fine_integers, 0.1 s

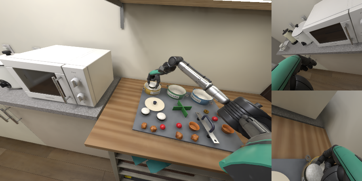R 620 -364 105, 0 1 -100, 92 39 0, 27, tips 15 16 124, 15 74 125, 6 44 67, -10 41 60, -21 41 55. L 418 331 313, 0 0 -100, -98 -17 0, 96, tips 15 12 123, 21 -106 124, 4 -106 125, -13 -107 122, -28 -104 102. Base. Camera 150 -34 460, 74 -32 -59, -36 -93 5
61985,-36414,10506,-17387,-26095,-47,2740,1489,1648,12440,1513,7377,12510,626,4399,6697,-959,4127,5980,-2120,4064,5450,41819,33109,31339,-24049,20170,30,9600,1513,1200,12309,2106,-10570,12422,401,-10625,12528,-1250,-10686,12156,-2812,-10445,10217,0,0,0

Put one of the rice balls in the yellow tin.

66267,-41092,9802,-17946,-25899,67,1284,1504,2176,12334,1497,6933,12430,624,4400,6688,-966,4137,5945,-2085,4069,5461,41819,33120,31331,-24044,20202,19,9600,1513,1200,12309,2106,-10570,12422,401,-10625,12528,-1250,-10686,12156,-2812,-10445,10217,0,2,2
